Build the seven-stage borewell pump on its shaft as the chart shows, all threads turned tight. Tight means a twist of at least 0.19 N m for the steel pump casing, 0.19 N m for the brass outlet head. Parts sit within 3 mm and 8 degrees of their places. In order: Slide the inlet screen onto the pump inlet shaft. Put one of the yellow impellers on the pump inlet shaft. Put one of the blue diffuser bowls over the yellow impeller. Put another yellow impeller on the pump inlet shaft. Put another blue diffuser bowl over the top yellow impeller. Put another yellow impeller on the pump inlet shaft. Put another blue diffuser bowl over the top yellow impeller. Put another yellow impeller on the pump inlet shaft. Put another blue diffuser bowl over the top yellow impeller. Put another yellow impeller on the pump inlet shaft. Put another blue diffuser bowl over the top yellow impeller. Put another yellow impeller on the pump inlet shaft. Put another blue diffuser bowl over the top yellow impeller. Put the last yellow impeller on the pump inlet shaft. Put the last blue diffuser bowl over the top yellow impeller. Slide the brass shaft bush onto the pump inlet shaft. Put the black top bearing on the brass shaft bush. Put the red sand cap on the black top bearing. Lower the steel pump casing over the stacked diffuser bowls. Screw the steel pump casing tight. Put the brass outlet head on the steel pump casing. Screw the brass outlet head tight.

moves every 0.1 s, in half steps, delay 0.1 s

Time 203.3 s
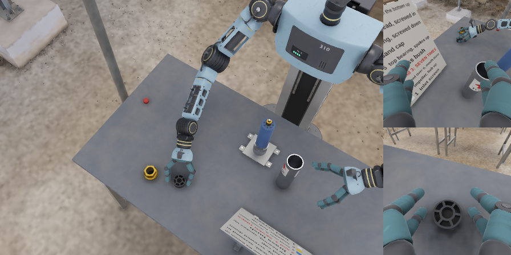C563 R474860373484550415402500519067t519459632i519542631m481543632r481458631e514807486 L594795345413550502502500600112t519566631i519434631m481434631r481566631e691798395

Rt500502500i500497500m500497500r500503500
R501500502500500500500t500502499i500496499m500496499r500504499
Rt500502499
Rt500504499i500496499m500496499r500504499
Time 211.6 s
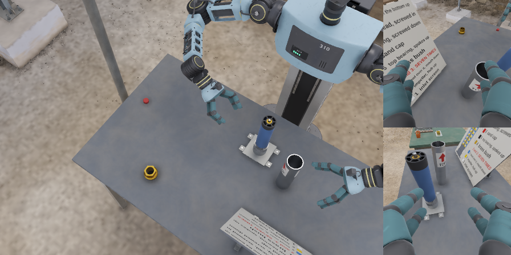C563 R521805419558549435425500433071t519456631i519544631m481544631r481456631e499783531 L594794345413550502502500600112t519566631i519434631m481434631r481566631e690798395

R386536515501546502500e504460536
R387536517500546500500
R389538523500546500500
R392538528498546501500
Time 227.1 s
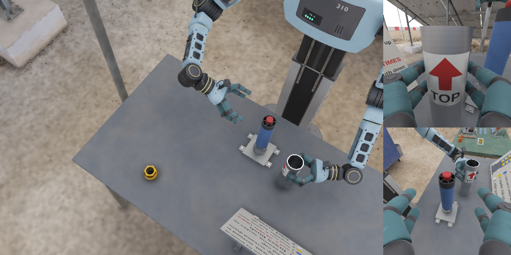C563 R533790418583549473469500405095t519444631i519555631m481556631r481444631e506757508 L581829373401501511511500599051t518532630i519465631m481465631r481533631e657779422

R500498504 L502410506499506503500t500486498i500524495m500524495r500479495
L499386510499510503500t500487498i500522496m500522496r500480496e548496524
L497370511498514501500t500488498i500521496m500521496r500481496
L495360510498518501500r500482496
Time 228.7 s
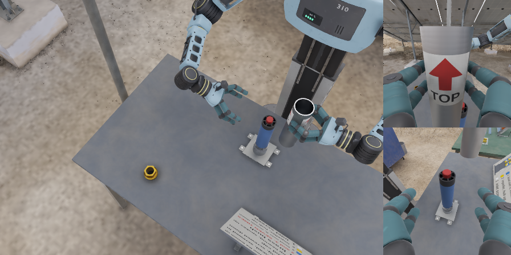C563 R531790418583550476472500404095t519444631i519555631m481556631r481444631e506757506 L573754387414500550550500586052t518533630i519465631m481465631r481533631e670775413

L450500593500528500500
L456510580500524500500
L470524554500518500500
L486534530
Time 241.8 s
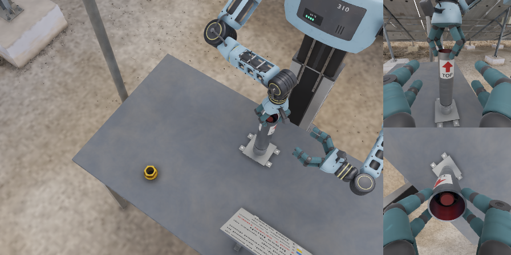C563 R560795409500600500402500479042t519471630i519529631m481530631r481471631e516753470 L588794383428500569569500572085t518550631i519449631m481449631r481550631e668773407

R500500504498616501500
R500500504500600500500
R499500506500572500500
R500500504500540500500
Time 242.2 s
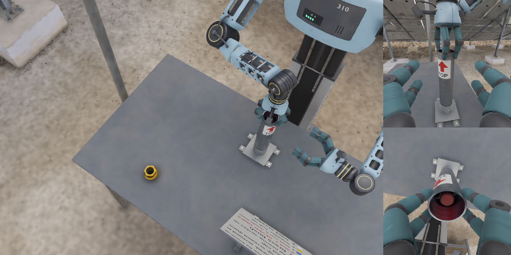C563 R560795409500600500410500544042t519471630i519529631m481530631r481470631e518756471 L588794383428500569569500572085t518550631i519449631m481449631r481550631e668773407

hold
hold
hold
hold
R500500504500496500500t500506499i500490498m500488498r500511498
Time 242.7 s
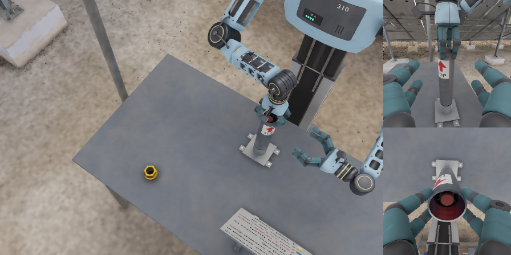C563 R560795409500600500416500554042t519471630i519529631m481530631r481471631e520757472 L588794383428500569569500572085t518550631i519449631m481449631r481550631e668773407

R500500504500492500500t500499500i500499500m500499500r500499500
R500500504500480500500t500498500i500502500m500502500r500498500
R500500504498462501500t500496500i500504500m500504500r500496500
R500500504498428501500t500493500i500507500m500507500r500494500
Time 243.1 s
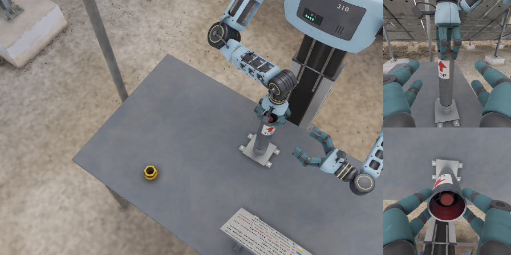C563 R560795410500600501412499548046t519469630i519531631m481531631r481468631e520757472 L588794383428500569569500572085t518550631i519449631m481449631r481550631e668773407

R499498503500396500500t499493500i500507500m500507500r500494500e473470491
R499498503500374500500t499495501i500505500m500505500
R497498502500366500500t500498501i500502500m500502500r500498500
R499498503502364499500
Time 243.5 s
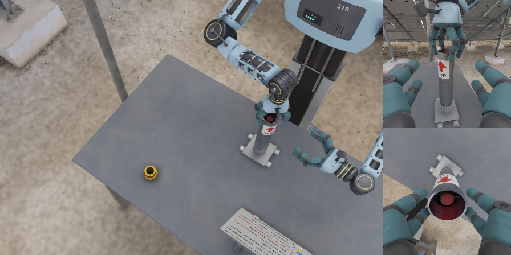C563 R561795410499600500401499489059t518462631i519538631m481538631r481463631e516753470 L588794383428500569569500572085t518550631i519449631m481449631r481550631e668773407

R499498503502364499500t500501500
R499500503500364500500e480464491
R499498503499364498500
R499498503500364500500
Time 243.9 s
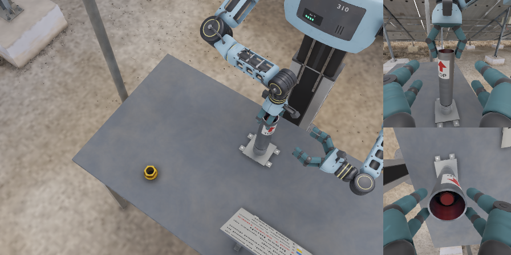C563 R560795410499600500440499420059t518462631i519538631m481538631r481463631e512748469 L588794383428500569569500572085t518550631i519449631m481449631r481550631e668773407

R499498503502366499500
R499500503500366500500
R499500503500364500500
R499498503500364500500
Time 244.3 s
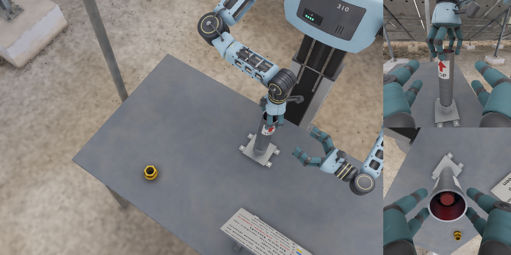C563 R560795410500600500516500401059t518462631i519538631m481538631r481463631e510742468 L588794383428500569569500572085t518550631i519449631m481449631r481550631e668773407

R500498504500364500500e491468489
R501498502500364500500
R501500502500364500500
R499500503500364500500
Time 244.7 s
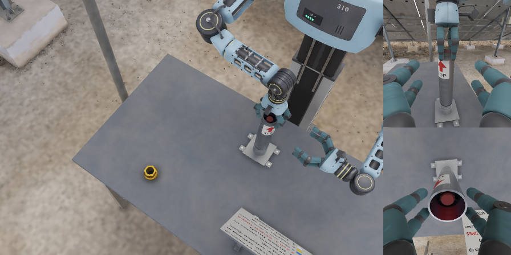C563 R560795410500600500583499445059t518462631i519538631m481538631r481463631e508737466 L588794383428500569569500572085t518550631i519449631m481449631r481550631e668773407

R500500504501364502500
R499498503500364500500
R500498504500364500500
R499498503500364500500
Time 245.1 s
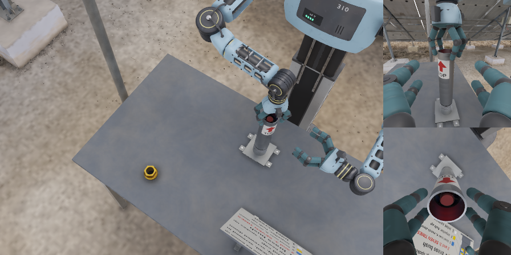C563 R560795410500600500597500523059t518462631i519538631m481538631r481463631e508734465 L588794383428500569569500572085t518550631i519449631m481449631r481550631e668773407

R500500504500364500500e499476491
R501498502500364500500
R501498502500364500500
R499498503500364500500
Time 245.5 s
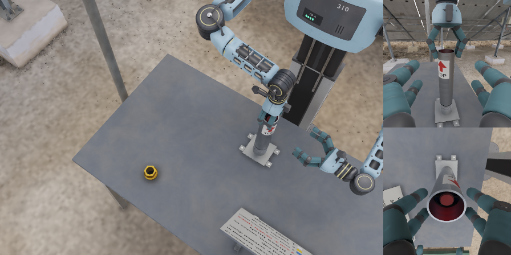C563 R560795410500600501550499587059t518462631i519538631m481538631r481463631e507730464 L588794383428500569569500572085t518550631i519449631m481449631r481550631e668773407

R499500503500366500500
R499500503498382501500
R500498504498406501500
R500498504500442500500
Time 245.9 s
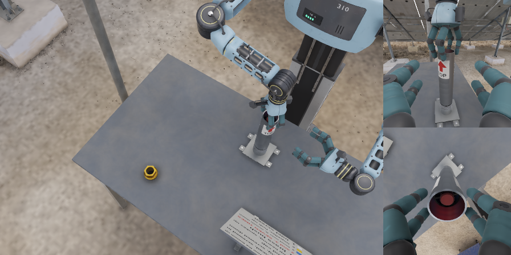C563 R560795409500600500477500597059t518462631i519538631m481538631r481463631e507727463 L588794383428500569569500572085t518550631i519449631m481449631r481550631e668773407

R499498503500472500500
hold
hold
hold
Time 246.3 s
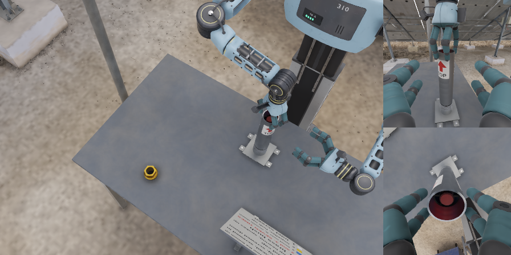C563 R560795410500600500459499591059t518462631i519538631m481538631r481463631e507726463 L588794383428500569569500572085t518550631i519449631m481449631r481550631e668773407

R499500503500502500500t500505500i500495500m500495500r500505500
R500500504500506500500
R500500504500520500500t500505500i500495500m500495500r500505500e501494497
R499498503500538500500t500505500i500495500m500495500r500505500
R499498503500570500500t501500500i500495500m500495500r500505500
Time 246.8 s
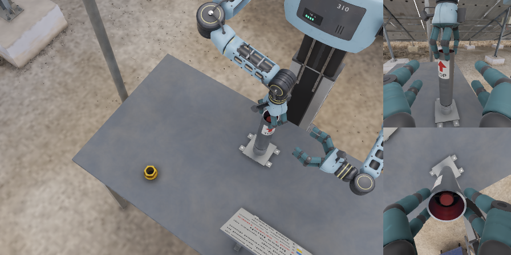C563 R560795410500600501465499594050t518467631i519533631m481533631r481467631e507726463 L588794383428500569569500572085t518550631i519449631m481449631r481550631e668773407

R499500503500598500500t500501500i500499500m500499500r500501500
R500500504500620500500t500506499i500491499m500491499r500509499
R499500503500628500500t500513497i500482496m500482496r500518496
R500500504500630500500t500517496i500475493m500475493r500525493
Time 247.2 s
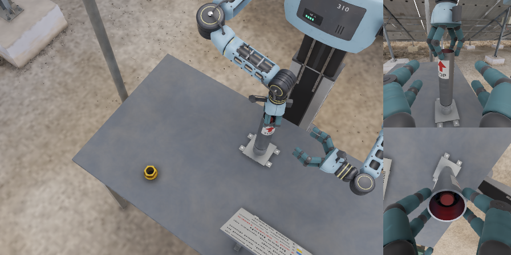C563 R560795410500600501522499597045t519469631i519530631m481530631r481469631e507727463 L588794383428500569569500572085t518550631i519449631m481449631r481550631e668773407

R499500503498630501500r500525493
R500500504498630501500e502518506
R500500504500630500500i500478493m500478493r500523493
R500500504500630500500t499513497i500479494m500479494r500522494
